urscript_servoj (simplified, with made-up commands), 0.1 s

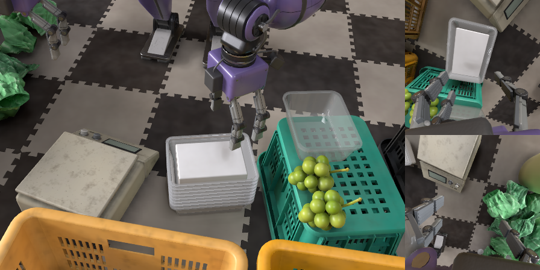R joints 37 54 -12 115 43 -88 37, 479 -278 301, 0 0 -100, 0 -100 0, 128. L joints 55 38 -21 95 33 -89 -16, 565 183 242, 0 0 -100, -77 -64 0, 103. Torso joints 66. Camera 1205 207 871, -68 -9 -73, -16 99 4
right: servoj([0.6458, 0.9361, -0.2154, 2.0126, 0.7419, -1.5411, 0.6462])
right: rq_move(0)
left: servoj([0.9547, 0.6604, -0.3727, 1.6575, 0.5683, -1.5547, -0.2722])
left: rq_move(50)
set_torso([0.066])

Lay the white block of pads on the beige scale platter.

left: servoj([1.0110, 0.6586, -0.4303, 1.5534, 0.5857, -1.4880, -0.4183])
